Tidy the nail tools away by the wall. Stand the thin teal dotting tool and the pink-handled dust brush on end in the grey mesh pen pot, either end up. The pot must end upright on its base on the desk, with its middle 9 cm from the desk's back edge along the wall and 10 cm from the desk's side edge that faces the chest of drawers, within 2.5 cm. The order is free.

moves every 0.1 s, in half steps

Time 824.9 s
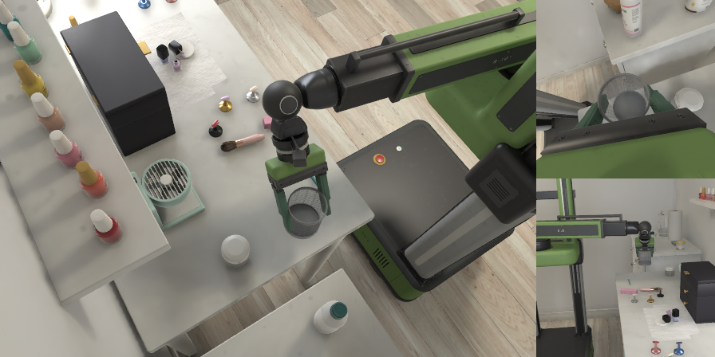C564 R536722335527577442409501458077e541671383

R413500428500536500500
R402498424500540500500
R396498424500540500500
R393498431500540502500
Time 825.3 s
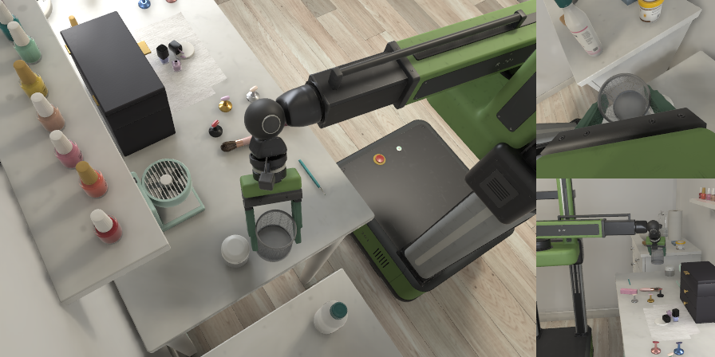C564 R516722320512577438402501482077e532671373

R388498438500540502500
R385498444498540502500
R383500448498540502500
R382500453500540502500
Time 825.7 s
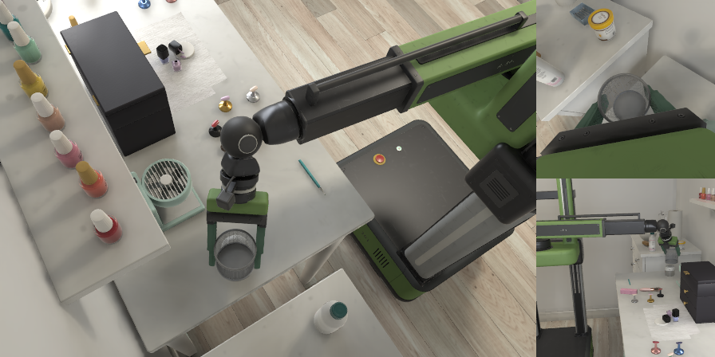C564 R496723310496577437400501507077e522671364

R383498459500542500500
R384498465500542500500
R386496470500544502500
R389496474500544502500
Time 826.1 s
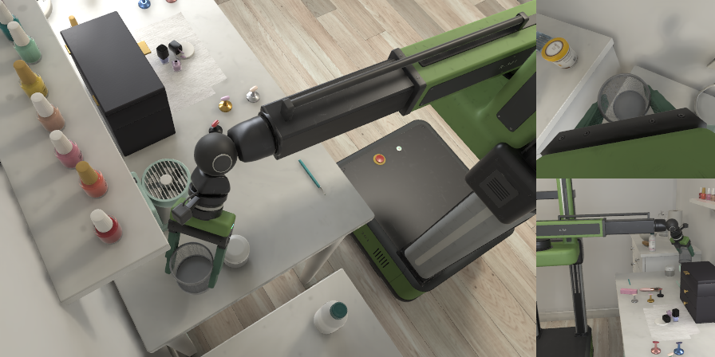C564 R475723303480578440406501533077e511671356

R394498477500542502500
R411498483498536502500
R431498488498528502500
R461498496
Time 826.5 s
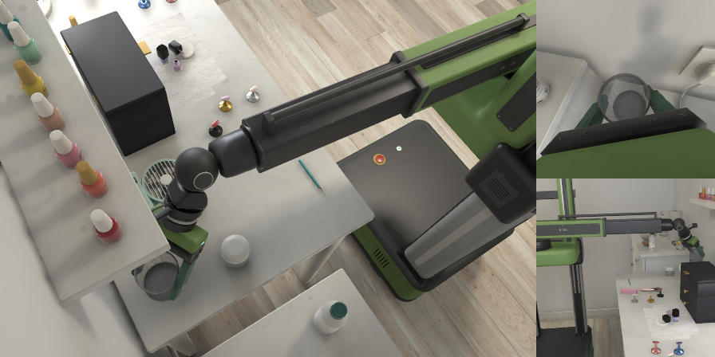C564 R459722300468577445414501551077e504671349

hold
R496498501500502500500
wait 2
R500500502
R500510502e502510500
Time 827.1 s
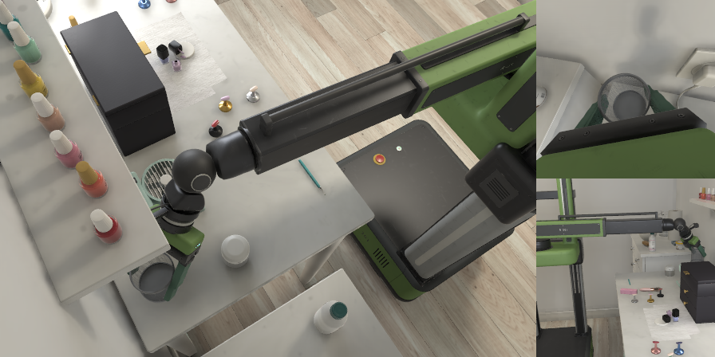C564 R458722300467577446415501553077e503671348

R500526502e502526500
R500544500e500542498
R500558500e497550494
R500566500e497554492
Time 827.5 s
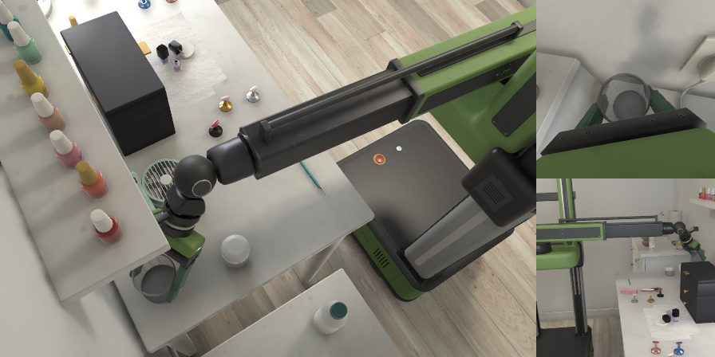C564 R458729300467578446415501553077e503677348

R500564500e497552494
R500558500e500552498
R500546502e505552505
R500528502e505536505
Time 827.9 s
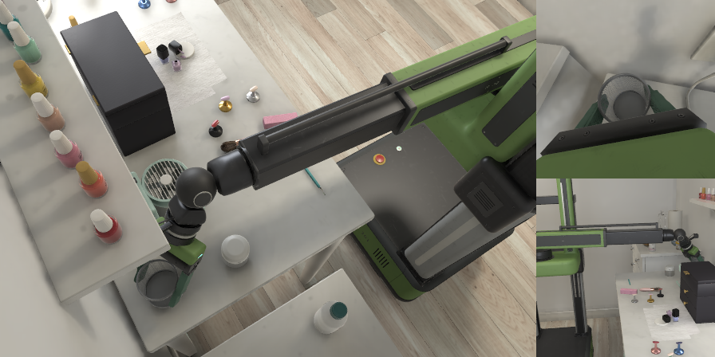C564 R458739300467578446415501553077e502687347

hold
hold
hold
hold
R500500500500500500521
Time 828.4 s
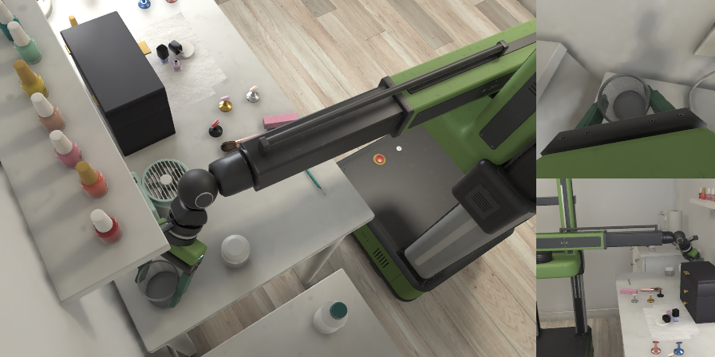C564 R458741300467577446415501553077e503689348

hold
hold
hold
hold
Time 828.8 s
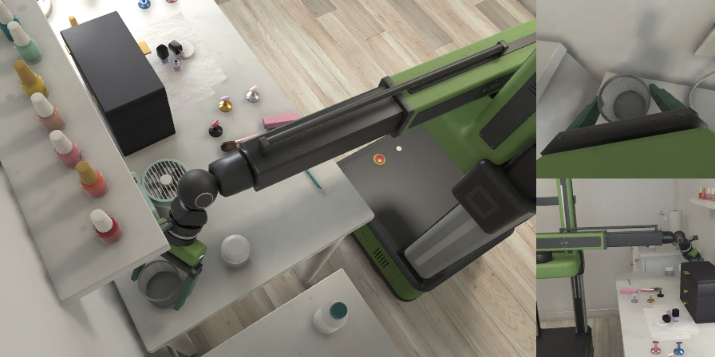C564 R458741300467577446415501553098e503689348

R500486500493500505500
R498468500482500513500
R500446500472500518500
R500430500465500521500
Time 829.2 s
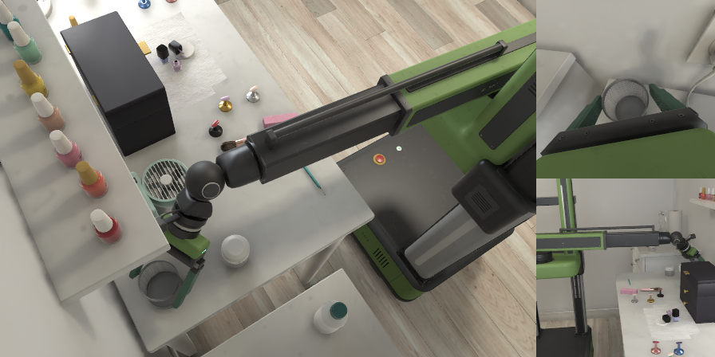C564 R458734300461568437415500553098e506689352

R500416498461500524500
R498410500461500524460
R517418520467492523460
R545432544475482522460
